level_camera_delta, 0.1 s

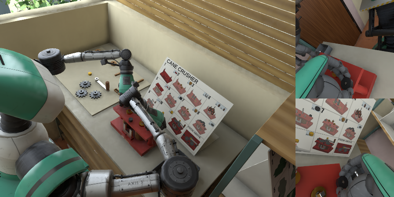R 88 709 570, 0 100 0, 100 0 4, 22, tips 15 28 124, 24 64 125, 6 65 125, -10 43 56, -22 42 50. L -53 709 721, -1 100 -1, -13 0 99, 21, tips 16 -28 124, 24 -63 125, 6 -65 126, -10 -43 55, -22 -41 51. Base. Camera 846, 6 68 73, 100 -9 0

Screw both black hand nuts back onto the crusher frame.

R501500500500498500485t500507499i500498500m500498500r500500500l501500501 L502499500500498500485t499493499i499503500m500504499r500501500l501500501 B500500500
